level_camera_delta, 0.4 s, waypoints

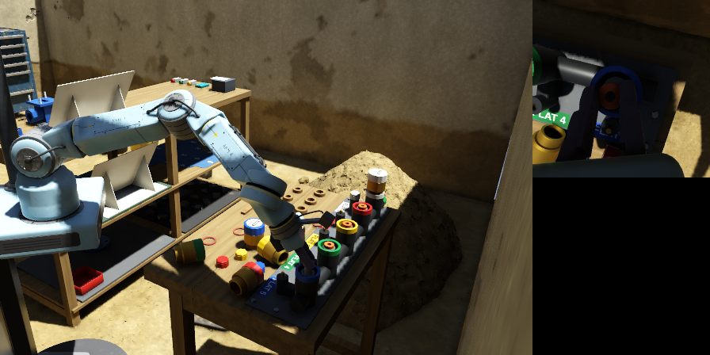R 107 554 793, 53 84 -7, -11 -1 -99, 21. Base. Camera 674, 1 41 91, 100 -3 0

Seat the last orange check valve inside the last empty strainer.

R500519500500500500491 B500500500
